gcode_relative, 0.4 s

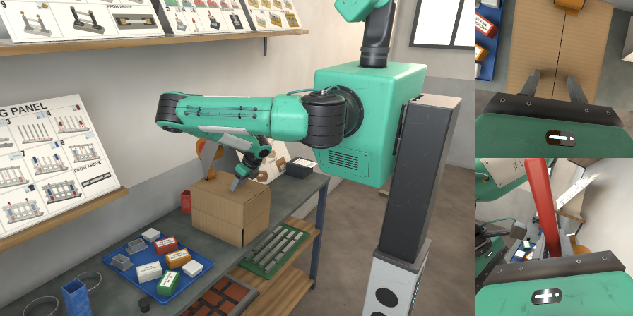R 560 69 1184, -4 100 0, 87 4 50, 22. L 482 54 1008, 44 3 -90, 6 -100 0, 54. Base. Camera -259 976 1619, 58 -72 -39, -78 -63 1

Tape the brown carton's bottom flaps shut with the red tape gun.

T1 G91 G1 X-2.4 Y-1.0 Z-0.4 A0.0 B0.0 C0.0 S0.0
T2 G91 G1 X0.0 Y0.0 Z0.0 A0.0 B0.0 C0.0 S53.8
